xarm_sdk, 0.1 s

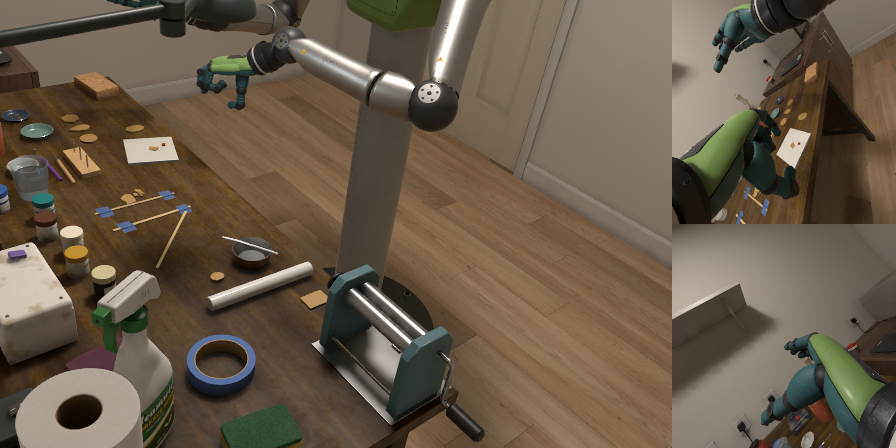R 593 -197 312, 84 54 4, 48 -78 40, 96, tips 15 -12 123, 21 106 124, 4 106 125, -13 107 122, -28 104 102. L 475 -43 127, 28 -15 -95, -55 79 -28, 34, tips 16 -13 110, 15 -81 110, 7 -44 74, -10 -41 66, -21 -39 60. Camera 1124 1165 764, -54 -63 -57, -80 59 11
right.set_servo_cartesian([593.3, -197.1, 311.6, 83.7, -66.5, 128.4])
right.set_gripper_position(850)
right.move_thumb(14.9, -12.0, 123.1)
right.move_index(21.1, 105.6, 124.2)
right.move_middle(3.9, 106.3, 125.3)
right.move_ring(-12.6, 106.7, 121.6)
right.move_little(-28.1, 104.4, 102.2)
left.set_servo_cartesian([475.5, -42.8, 127.2, -163.3, 7.7, -143.0])
left.set_gripper_position(299)
left.move_thumb(15.7, -13.4, 109.7)
left.move_index(15.3, -80.6, 110.4)
left.move_middle(6.6, -43.6, 74.3)
left.move_ring(-9.7, -40.7, 65.7)
left.move_little(-21.4, -39.0, 59.5)

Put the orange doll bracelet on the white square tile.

right.set_servo_cartesian([593.5, -197.2, 311.4, 83.7, -66.5, 128.3])
left.set_servo_cartesian([468.2, -37.7, 130.3, -162.7, 7.1, -142.2])
left.set_gripper_position(295)
left.move_thumb(15.6, -13.4, 109.8)
left.move_index(15.3, -80.8, 110.5)
left.move_middle(6.6, -43.7, 73.7)
left.move_ring(-9.7, -40.7, 65.8)
left.move_little(-20.8, -39.0, 59.0)
